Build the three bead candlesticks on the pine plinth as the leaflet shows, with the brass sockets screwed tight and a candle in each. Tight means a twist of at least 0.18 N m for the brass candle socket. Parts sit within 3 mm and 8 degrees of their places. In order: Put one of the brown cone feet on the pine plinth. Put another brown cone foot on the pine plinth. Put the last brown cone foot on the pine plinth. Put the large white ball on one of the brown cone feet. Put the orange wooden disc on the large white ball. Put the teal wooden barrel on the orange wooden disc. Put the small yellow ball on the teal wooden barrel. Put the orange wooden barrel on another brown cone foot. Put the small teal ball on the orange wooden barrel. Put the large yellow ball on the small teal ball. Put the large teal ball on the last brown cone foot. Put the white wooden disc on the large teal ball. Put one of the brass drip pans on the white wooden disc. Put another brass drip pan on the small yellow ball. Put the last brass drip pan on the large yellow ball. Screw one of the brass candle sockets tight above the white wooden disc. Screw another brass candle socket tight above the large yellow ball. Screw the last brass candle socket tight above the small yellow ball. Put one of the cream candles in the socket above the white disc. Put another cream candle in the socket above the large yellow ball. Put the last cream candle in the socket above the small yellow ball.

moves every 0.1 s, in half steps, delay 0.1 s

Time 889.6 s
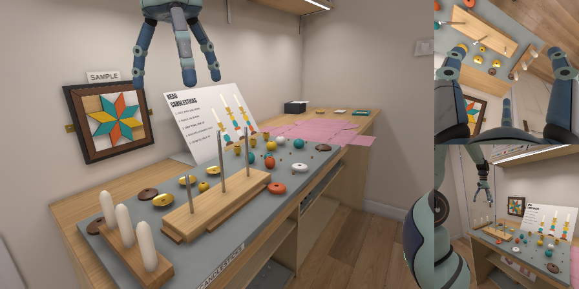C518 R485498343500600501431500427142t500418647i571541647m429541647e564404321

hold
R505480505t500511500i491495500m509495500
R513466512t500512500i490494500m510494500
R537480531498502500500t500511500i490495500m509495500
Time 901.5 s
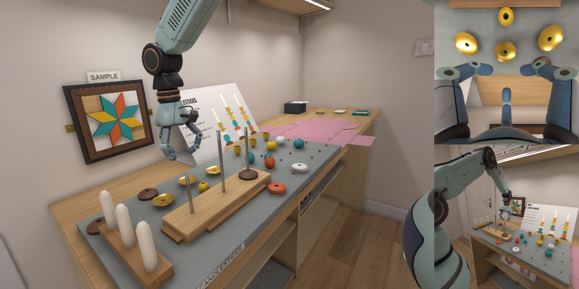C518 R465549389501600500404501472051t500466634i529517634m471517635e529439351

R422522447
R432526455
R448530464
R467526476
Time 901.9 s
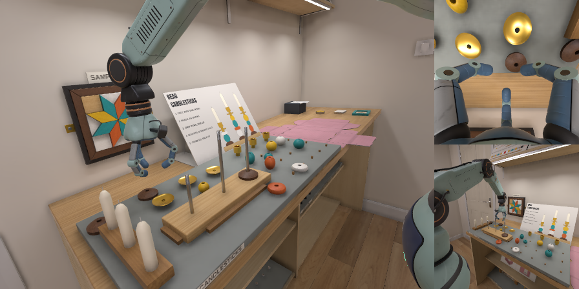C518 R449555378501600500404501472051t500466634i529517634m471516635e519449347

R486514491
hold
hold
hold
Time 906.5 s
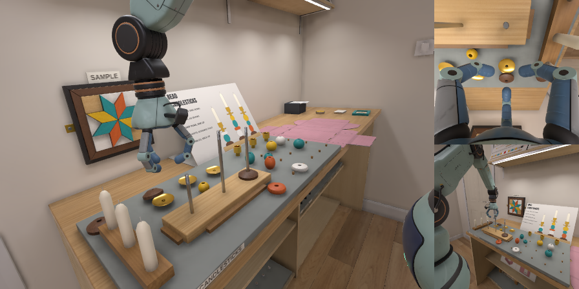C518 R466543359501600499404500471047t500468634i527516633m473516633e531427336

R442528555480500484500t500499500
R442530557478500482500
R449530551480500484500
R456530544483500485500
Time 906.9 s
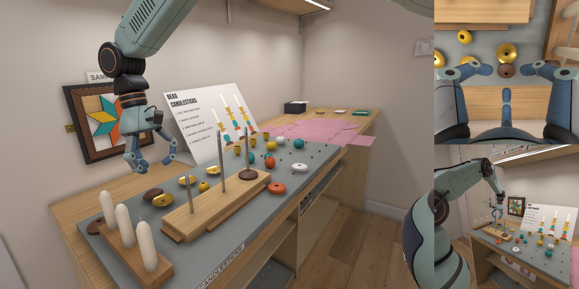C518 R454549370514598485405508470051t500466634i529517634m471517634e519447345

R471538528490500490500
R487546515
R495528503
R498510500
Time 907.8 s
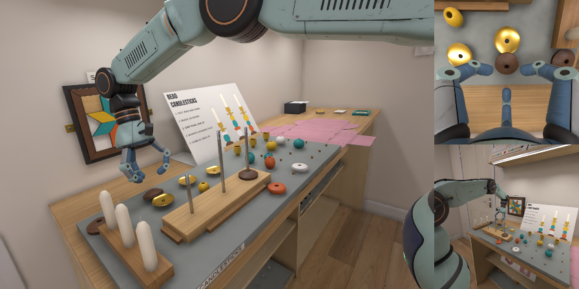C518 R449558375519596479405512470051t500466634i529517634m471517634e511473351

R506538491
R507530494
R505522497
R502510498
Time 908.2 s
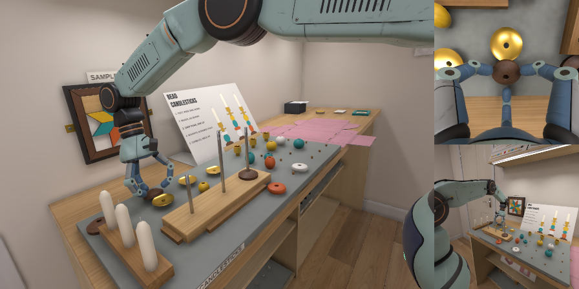C518 R451567373519596479406512470051t500466634i529517634m471517634e511474351

hold
hold
Rt500502499i498499499m502499499
Rt500504498i495497498m504497498
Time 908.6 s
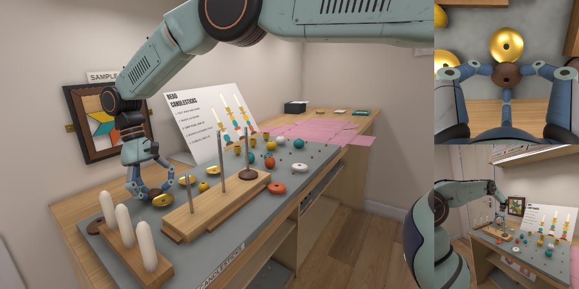C518 R451568372519596479406512470051t500466634i529517634m471517634e511474351

Ri497498498m503498498
Rt500502500i498499500m502499500
Rt500502500i497499499m502499500
Rt500502499i496498498m503499498
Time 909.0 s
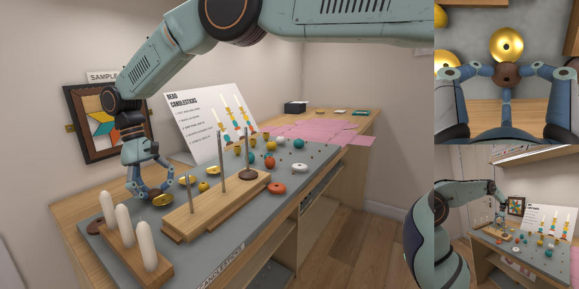C518 R451568372519596479406512470046t500469633i527516633m473515633e511474351

R500498500t500503498m503498498
R500492500
R500484500
R502478500i497497498
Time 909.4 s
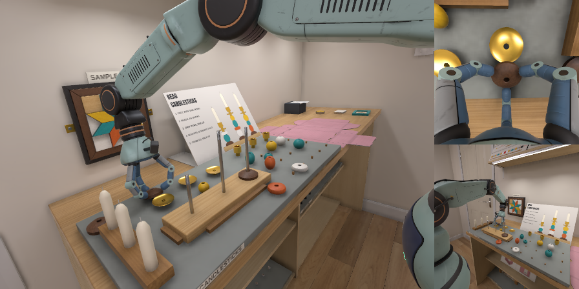C518 R451567372519596479406512470046t500469633i527516633m473515633e511474350

R502474500
R500472500
R500478500
hold
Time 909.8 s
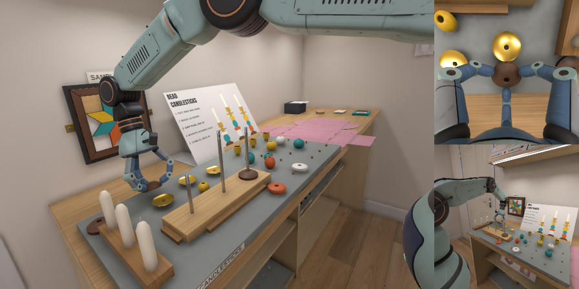C518 R451562372519596479405512470046t500469633i527516633m473515633e512470350

hold
R498500500498500500500
hold
hold
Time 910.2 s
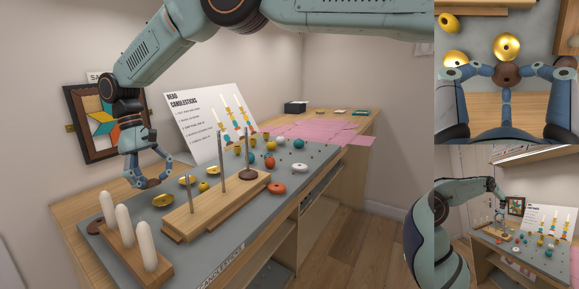C518 R451560372519596478405512470046t500469633i527516633m473515633e512470350

R509480492507500505500
R519460482512500510500
R534446468515500511500
R546448458515500511500
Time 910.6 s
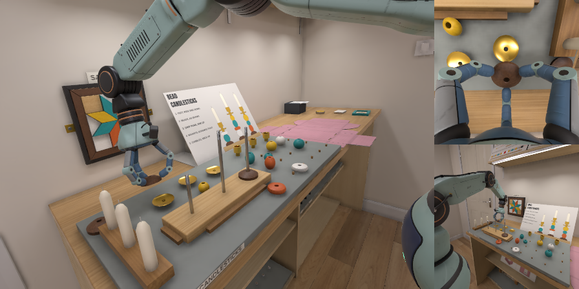C518 R452556371515597483405510470046t500469633i527516633m473515633e514459348

R553450450515500511500
R556454446513500512500
R558458445512500510500
R557462448512500510500
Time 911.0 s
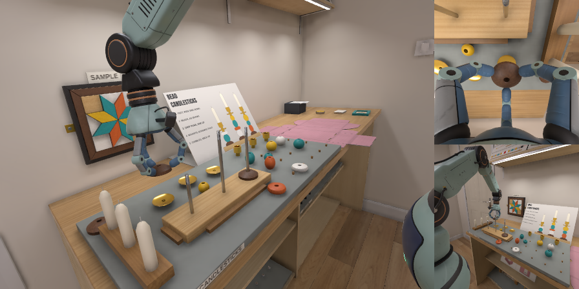C518 R463546361506600493404503471046t500469633i527515633m473515633e526434339

R556466446509500506500
R555470448
R546484456500500500500
R533498471
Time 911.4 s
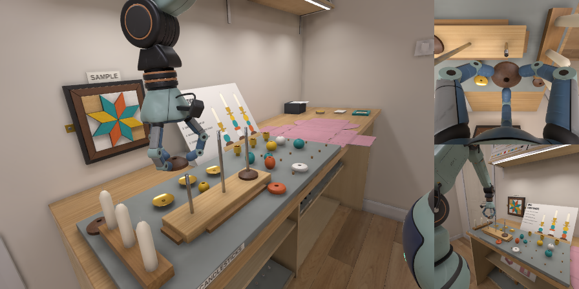C518 R476538349500600500404500471046t500469633i527515633m473515633e539419331

R517502484
hold
hold
hold
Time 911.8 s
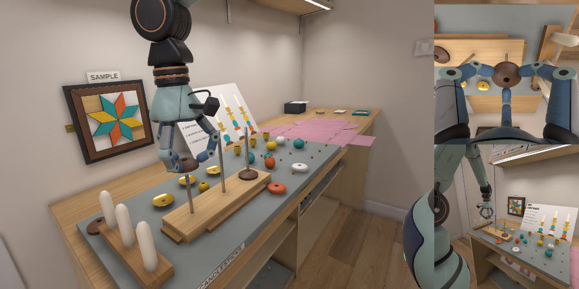C518 R480538345500600500404500471046t500469633i527515633m473515633e542416329

R500510500
R500522500500502498500
R500526500
R500528500
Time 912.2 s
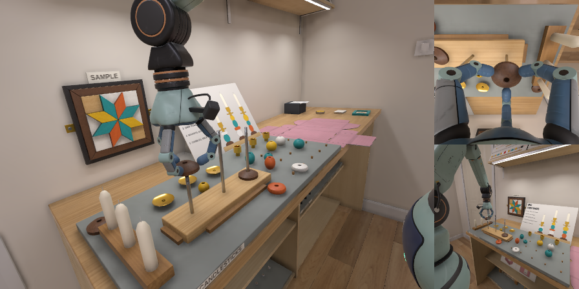C518 R480540345501600500404500472046t500469633i527515633m473515633e540417329

R500536500
R500550500
R500562500
R500566500i498498499m502499499
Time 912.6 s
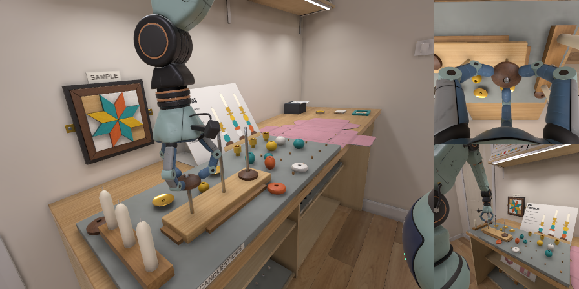C518 R480549345501600500404501472046t500469633i527515633m473515633e536421331

R500562500t500501500i499499500m501500500
R500550500t500499501i501501500m499501500
R500528500t500496504i503502502m497502502
Rt500494507i505503505m495503505
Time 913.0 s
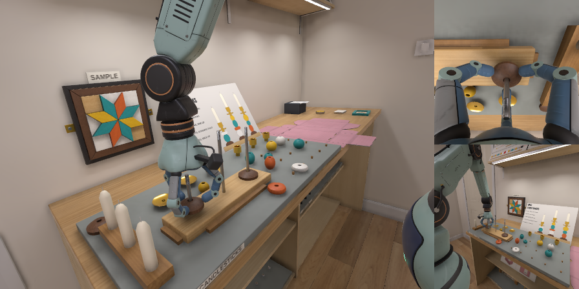C518 R480562345501600499404501472046t500469633i527515633m473515633e529429333

Rt500493508i507504509m493504509
Rt500494506
Rt500497502
Rt500499500
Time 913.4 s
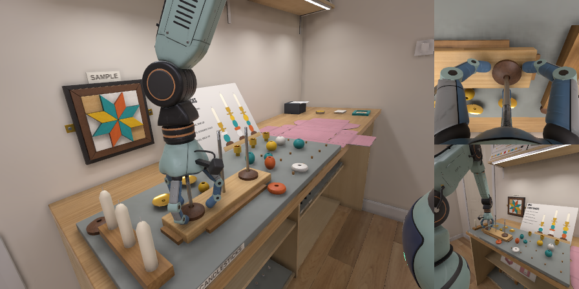C518 R480563345501600500404501472063t500461642i534519641m466520641e528429333

hold
R502496500t500501500
R500478500
R496454501t500503498i496498494m504498494
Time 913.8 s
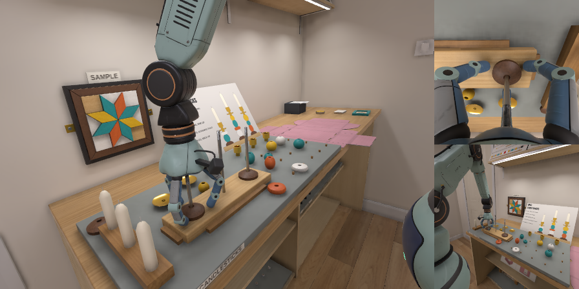C518 R480562345501600500404501472064t500460642i535520642m465520642e528429333

R477438509500510500500t500506493
R455432519500524500500t500504494i496498494m504498494
R433438530500544500500t500502496i498499497m502499497
R417448533502562500500
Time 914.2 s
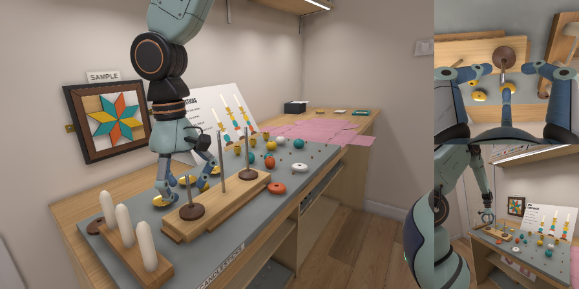C518 R475550347500600500402500480054t500466637i530518636m469518636e533424332

R408454529502572500500t500501499
R406452519500572500500t500501503i497498499m503498499
R405450505500574500500t500499502i500500499m500500499
R407454493500572500500t500500499
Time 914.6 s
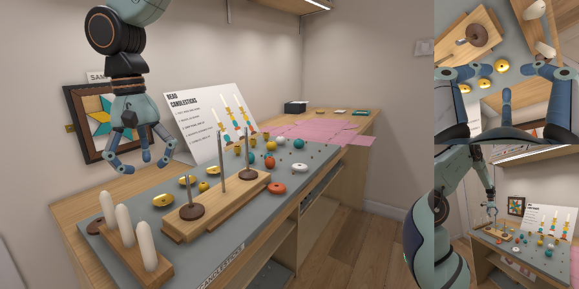C518 R456539353501600500405501531051t500466636i529517635m471517635e527430333

R404464481500574502500i501501500
R407482472502574502500
R428526476502572500500
R449572482500572500500
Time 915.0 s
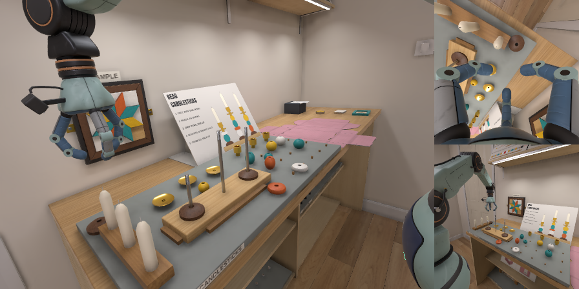C518 R436531349501600500435501576051t500466635i529517634m471517634e516443331

R474598491500568502500
R493600497500560502500
R502582500500538502500
R502564500500518502500
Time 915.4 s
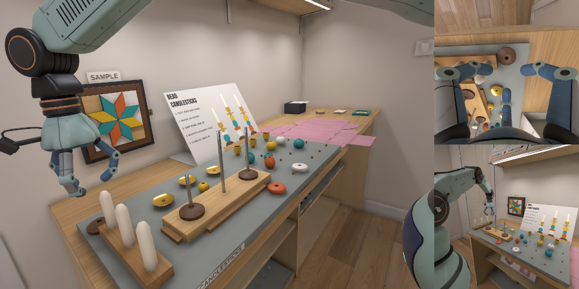C518 R429548347501600499481501598052t500466635i529517634m471517634e508457330

R500534500
hold
hold
hold
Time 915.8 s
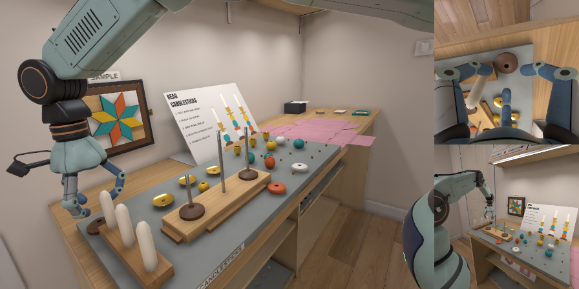C518 R429557347500600499489501599052t500466635i529517634m471517634e507461331

R500520500
R500540500
R500550500
R500544502
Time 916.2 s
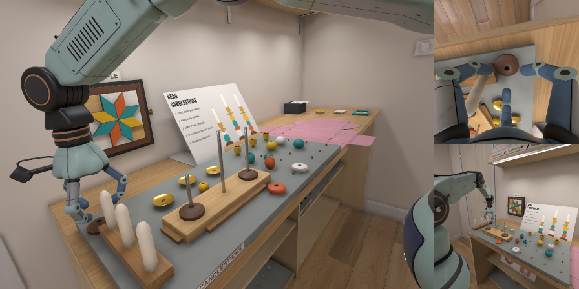C518 R429562347500600499488501599052t500466635i529517634m471517634e506463331

R502534502
R500522500
hold
R500504500
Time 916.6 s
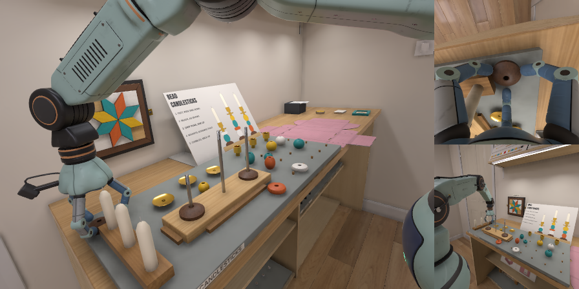C518 R429569347500600499488501599052t500466635i529517634m471517634e505467331

Rt500504498i497498499m503498499
Rt500503499m504498499
Rt500503498m503498499
Rt500501500
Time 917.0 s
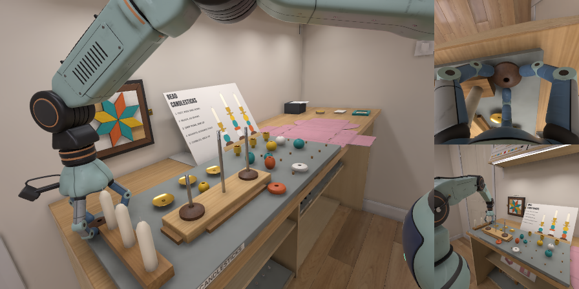C518 R429569347500600499488501599047t500469634i527516634m473516633e505468331

Ri498498499m502498499
hold
Rt500503498i496498498m504498498
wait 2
R500494500
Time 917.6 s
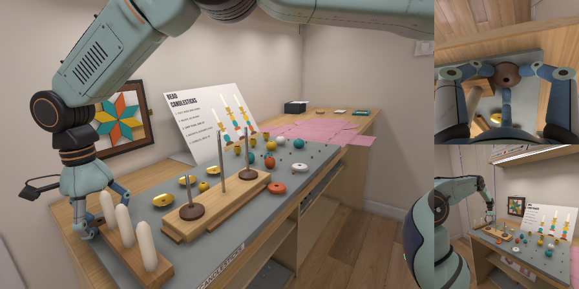C518 R429569347500600499488501599046t500468634i527516633m473515633e505467331

R500488500
R500480500
R500476500
R500472500
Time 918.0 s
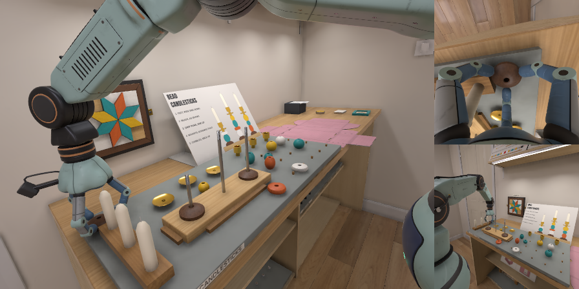C518 R429567347500600499488501599046t500469633i527516633m473516633e505466331

R500474500
R500484500
hold
hold
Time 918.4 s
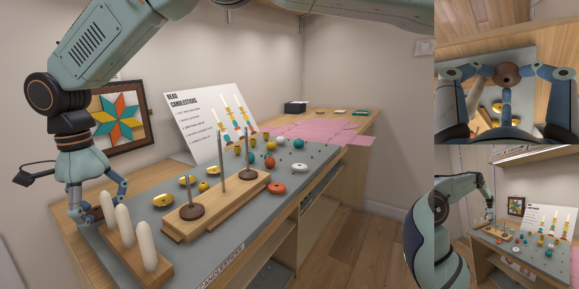C518 R429562347500600499488501599046t500469633i527516633m473516633e506463331

hold
R500472500502496500500
R500442500502488500500
R504416499500470500500
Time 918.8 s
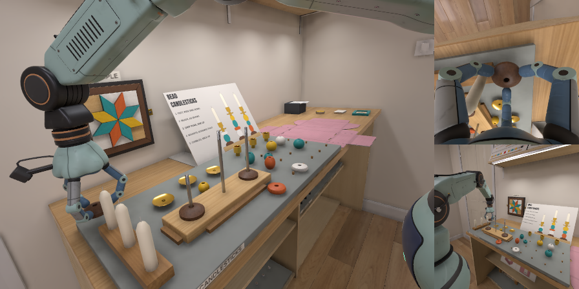C518 R429558347500600500486500599046t500469633i527516633m473516633e507462331

R511402502498452500500
R534406507498442500500
R560420514500436500500
R582434520500432500500i497497498m504497498
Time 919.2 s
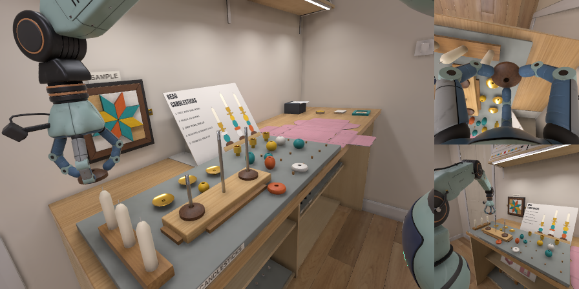C518 R434538348499600500451500587046t500469633i527516633m473516633e513448330

R597450523500434498500
R601466522500434498500
R603472524500434498500
R605474523500434498500
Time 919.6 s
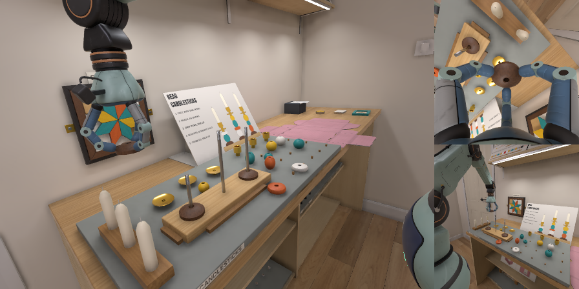C518 R455528353499600500415499552046t500468633i527515633m473515633e528429332

R605474525500434498500
R605474525500432498500
R605476525500432498500
R605478523500438498500
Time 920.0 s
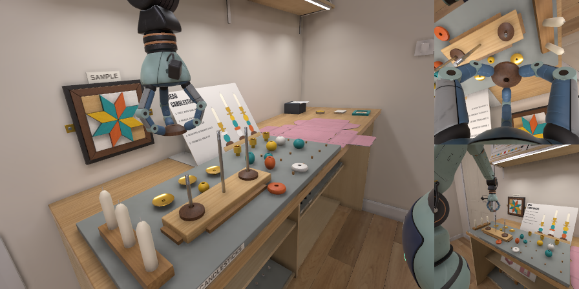C518 R477523358499600500400499505046t500468633i527515633m473515633e544415331

R599482523500448498500
R575498517500468498500
R547512511502486498500
R522512508
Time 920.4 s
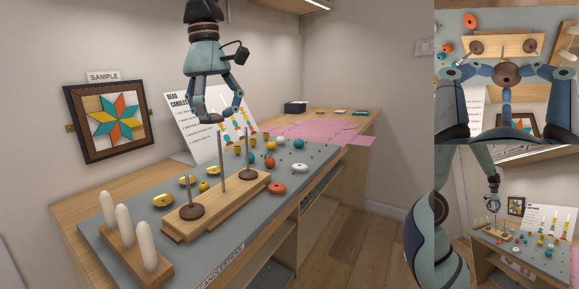C518 R496521363499600500404499473046t500468633i527515633m473515633e558408330

hold
R500502500500500498500
R500500500
hold
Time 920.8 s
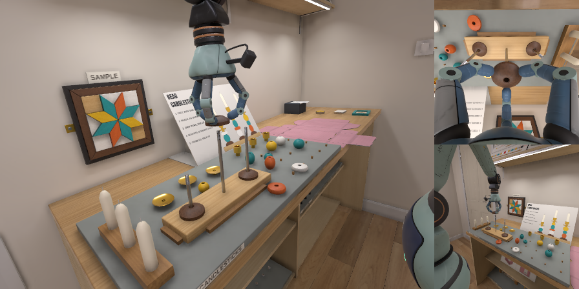C518 R497522363500600500404500471046t500468633i527515633m473515633e559408330

R500502500
R500512500
R500520500
R500524500
R500528500
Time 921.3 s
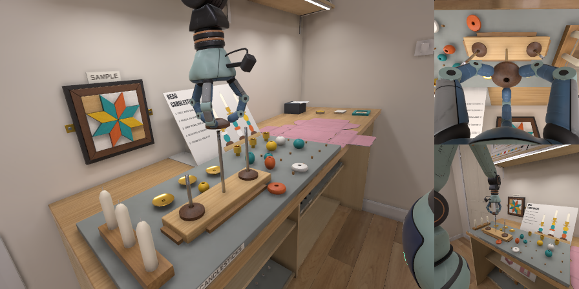C518 R497524363500600500404500472046t500468633i527515633m473515633e558408331

R500538500
R500550500
R500560502
R500566502i498498499m502497499
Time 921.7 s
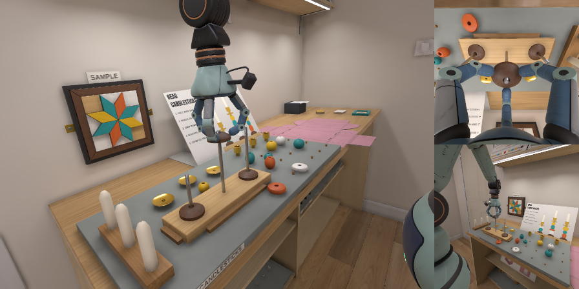C518 R497532363501600500404501472046t500468633i527515633m473515633e553411333

R500562500500500502500t500501500i499499500m501499500
R500550500t500499501i501501500m499501500
R502528500t500496504i503502502m497502502
Rt500494507i505503505m495503505
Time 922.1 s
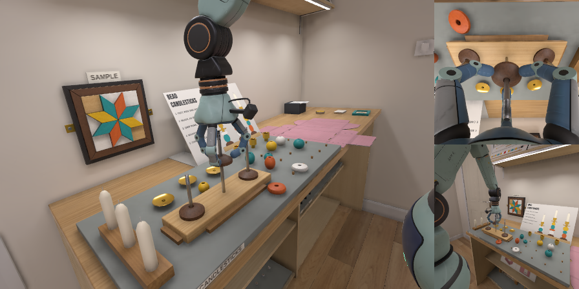C518 R497546364500600500404500472046t500468633i527515633m473515633e546416337

Rt500493508i507504509m492504509
Rt500494506m494503507
Rt500497502m497502504
Rt500500499
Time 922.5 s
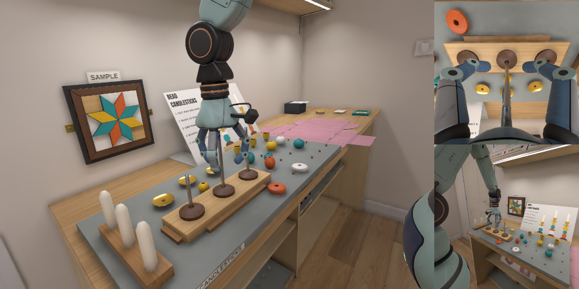C518 R498547363500600500404500472063t500461642i534520641m466519641e546417338

Rt500499500
R500492500t500501500
R498470500
R498446500t500501500
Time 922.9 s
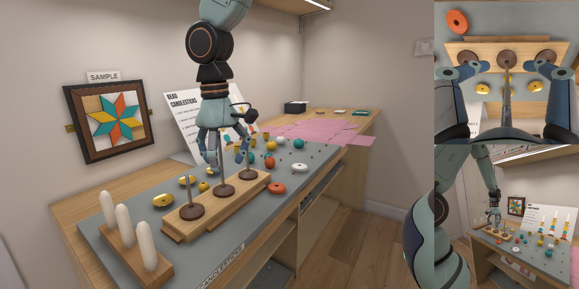C518 R498546363500600500404500472065t500460642i535520642m465520642e546416337

R500422498
R500410498
R500412500
R500434500
